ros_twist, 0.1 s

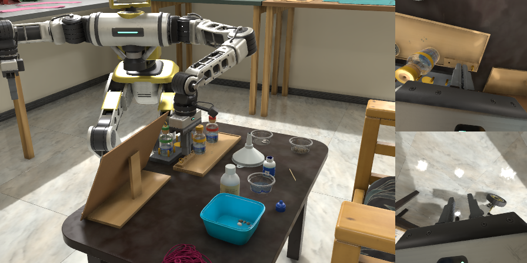R 361 -339 173, 0 -1 -100, -86 -51 0, 30. L 503 247 49, 0 0 -100, 91 -42 0, 2. Base. Camera 1608 360 586, -92 -7 -39, -7 100 -1

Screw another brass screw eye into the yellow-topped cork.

right_twist: {linear: {x: 0.000, y: 0.000, z: 0.000}, angular: {x: 0.00, y: 0.00, z: 0.00}}
right_gripper: {position: 0.030}
left_twist: {linear: {x: 0.002, y: 0.002, z: 0.192}, angular: {x: 0.00, y: -0.01, z: 0.08}}
left_gripper: {position: 0.000}
cmd_vel: {linear: {x: 0.000, y: 0.000}, angular: {z: 0.00}}
